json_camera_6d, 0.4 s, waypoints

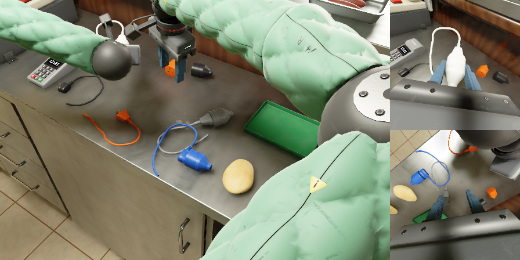R -54 -143 814, -5 59 81, -61 -65 44, 52. L -205 -221 956, -11 -33 94, 99 -1 11, 41. Camera 698, 0 -69 -72
{"right": {"position": [-0.054, -0.143, 0.814], "rotation": [-0.788, 0.474, -0.394, -0.614, -0.653, 0.443], "gripper": 0.052}, "left": {"position": [-0.205, -0.221, 0.956], "rotation": [0.028, -0.944, -0.327, 0.994, -0.009, 0.111], "gripper": 0.041}}

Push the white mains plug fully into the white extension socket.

{"right": {"position": [0.033, -0.067, 0.792], "rotation": [-0.967, 0.172, -0.188, -0.251, -0.774, 0.582], "gripper": 0.052}, "left": {"position": [-0.229, -0.266, 1.055], "rotation": [-0.239, -0.910, -0.338, 0.841, -0.368, 0.396], "gripper": 0.032}}
